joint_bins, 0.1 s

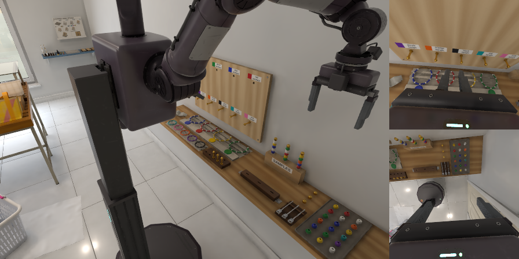R joints 4 139 -11 99 -74 47 100, 369 -506 522, 0 0 -100, 0 -100 0, 110. L joints -12 3 20 121 -39 -53 27, 519 289 270, 78 -5 -62, -3 -100 5, 21. Torso joints 880. Base. Camera -215 -731 793, 48 71 -51, 82 -57 -2

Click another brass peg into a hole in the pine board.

128 128 128 128 128 128 128 255 127 125 117 126 132 114 130 49 128 128 128 128
